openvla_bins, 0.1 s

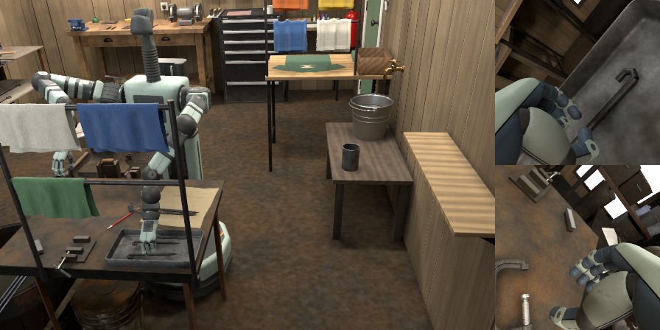R -750 26 1790, 5 87 48, -26 48 -84, 39, tips 12 13 104, 18 65 105, 3 65 105, -11 65 102. L -351 309 1531, 6 88 48, 4 -48 88, 5, tips 14 -26 90, 15 -52 91, 5 -37 63, -8 -34 56. Base. Camera 1724, -4 -88 -47

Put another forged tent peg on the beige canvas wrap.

128 128 128 128 128 128 125 128 128 128 128 128 128 128 128 128 128 128 128 128 129 128 128 128 128 24 128 129 128 128 127 129 128 128 128 128 128 128 128 128 128
